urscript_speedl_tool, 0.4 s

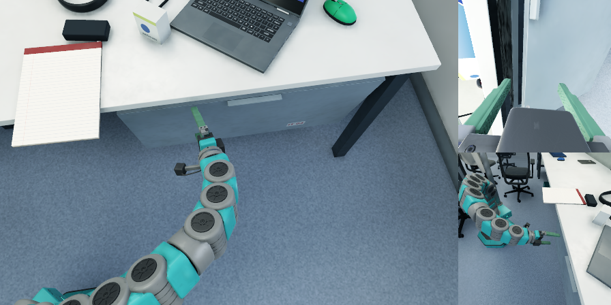R -89 861 442, -31 42 86, 6 91 -42, 80. Camera 1514, 0 92 38, 100 0 0

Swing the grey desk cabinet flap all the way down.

speedl(in_tool([0.024, 0.006, 0.132, 0.00, 0.00, 0.00]), a=5)
rq_move(0)
